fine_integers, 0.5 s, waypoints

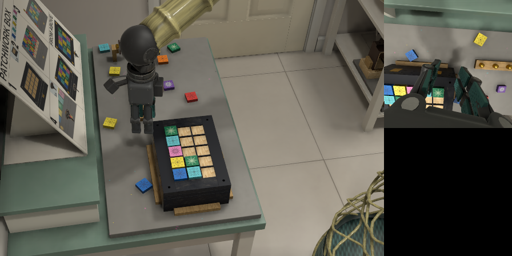R 837 103 928, 0 0 -100, 10 -99 0, 44. Camera 612 1012 1916, 8 -67 -74, -99 -15 3
83747,10251,92821,31365,1640,-54,4380

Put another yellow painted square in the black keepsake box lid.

92892,4357,90178,31413,-740,13,4468
